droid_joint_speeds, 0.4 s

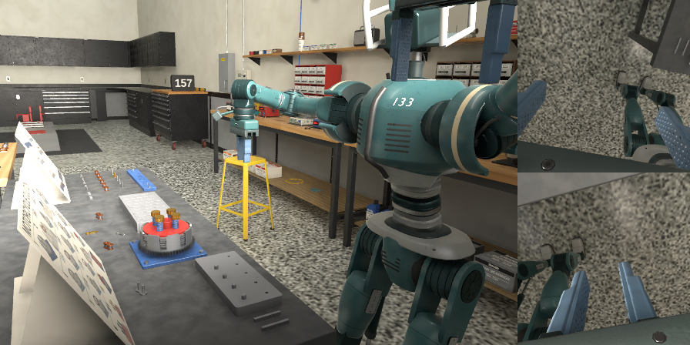R joints 98 95 -85 127 97 -101 32, 302 -398 1101, 0 0 -100, 1 -100 0, 31. L joints -22 137 35 67 130 -108 8, 435 408 1361, 0 0 -100, 0 -100 0, 110. Torso joints 475. Base. Camera 836 738 1355, -45 -86 -23, -89 46 1

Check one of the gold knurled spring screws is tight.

done
